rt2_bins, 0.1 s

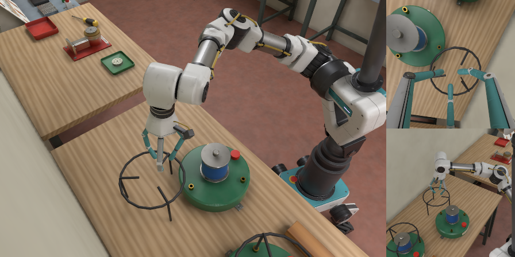R 744 5 215, 10 4 -99, 98 14 11, 41, tips 0 -27 200, 23 14 200, -24 13 199. Base. Camera 802 475 938, -20 -60 -78, -95 32 -1

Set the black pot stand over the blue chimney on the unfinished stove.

0 136 128 121 126 132 124 195 128 128 128 128 128 128 128 128 128 128 128 128
